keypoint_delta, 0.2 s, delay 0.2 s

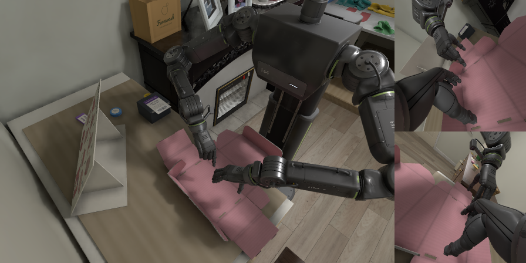R 52 713 538, 0 100 1, 51 1 -86, 51, tips 12 -4 104, 13 83 106, 5 37 62, -8 34 56, -18 33 50. L 119 713 420, -17 98 -5, 81 11 -57, 74, tips 13 4 104, 17 -82 106, 3 -83 105, -10 -83 102, -23 -81 89. Base. Camera 824, 1 73 68, 100 -2 0

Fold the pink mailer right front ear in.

R512579493499501500499501500t500500500i500500500m500500501r499500499l500500500 L473492361447512566452448556t500500500i500499500m500501500r500500500l500498499 B500500500
